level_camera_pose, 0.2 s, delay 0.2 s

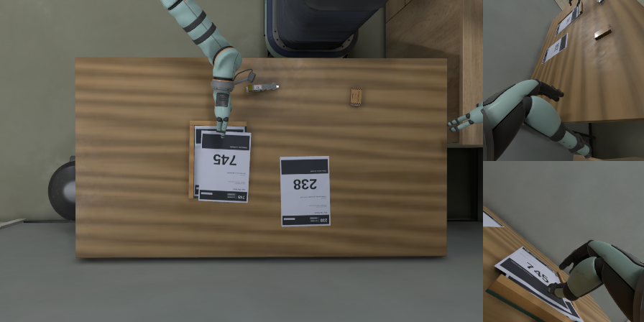R -28 1259 81, -3 74 -68, -13 -67 -73, 18, tips 13 18 105, 13 61 106, 5 37 62. L 655 1226 120, 0 100 0, 82 0 58, 81, tips 13 11 103, 18 -88 105, 4 -89 105. Base. Camera 1313, 2 100 -1, 100 -2 0
R493815270497574432487433427018t500500500i500500500m500500500 L664806280500600500582500558081t500500500i500500500m500500500 B500500500

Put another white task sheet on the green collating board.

R495808274498583444498444417019t500499500 Li500498500
